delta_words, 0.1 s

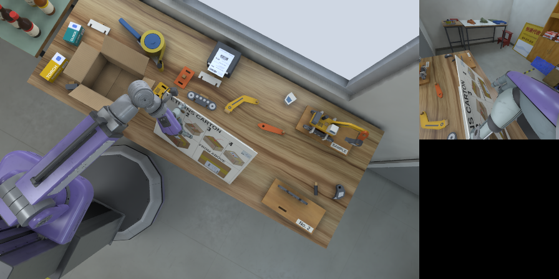R -76 1113 180, 45 86 24, 22 15 -96, 65, tips 15 -10 122, 16 103 119, 6 37 87, -9 31 78, -18 32 70. Base. Camera 1416, 1 99 10, 100 -1 0

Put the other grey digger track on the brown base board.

R right 0 tipaway 0 close 1t500500501i500501500m500500500r500500500l500501501 B509542501
